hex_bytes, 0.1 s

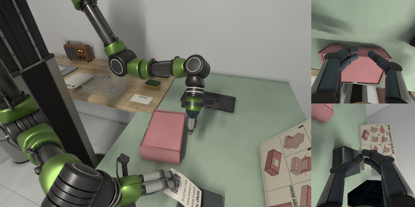R 19 419 221, 88 33 33, 40 -91 -15, 0, tips 0 -7 144, 12 5 146, -12 8 146. L 118 471 467, 0 100 0, -23 0 -97, 21, tips 0 20 145, 12 -18 147, -12 -18 147. Base. Camera 588, -3 59 80, 100 4 0

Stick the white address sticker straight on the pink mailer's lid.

9247BD8148108397EBFFF800800800800800800800800800800800800800800800D5A800800800800800800800800800800800800
